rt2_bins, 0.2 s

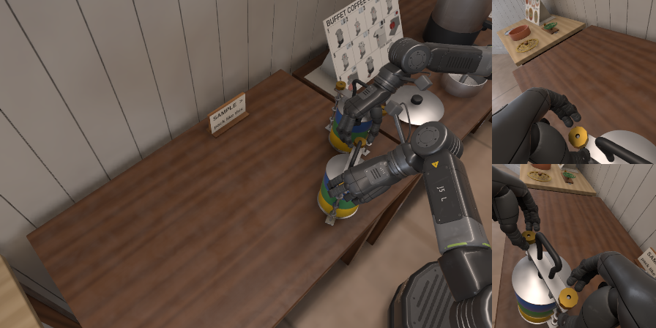R 618 94 189, -26 24 -94, 70 71 -1, 39, tips 15 20 125, 24 74 126, 7 73 126, -10 40 66, -22 39 59. L 589 239 189, 30 -17 -94, -48 -88 1, 38, tips 15 -20 125, 24 -74 126, 7 -74 125, -10 -40 66, -22 -39 59. Base. Camera 507 728 883, 35 -47 -81, -81 -58 -1

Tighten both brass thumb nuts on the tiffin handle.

0 129 128 128 129 128 154 152 128 128 128 128 128 128 128 128 128 128 128 128 128 128 128 127 127 128 127 129 155 152 128 128 128 128 128 128 128 128 128 128 128 128 128 128 128 128 128 128
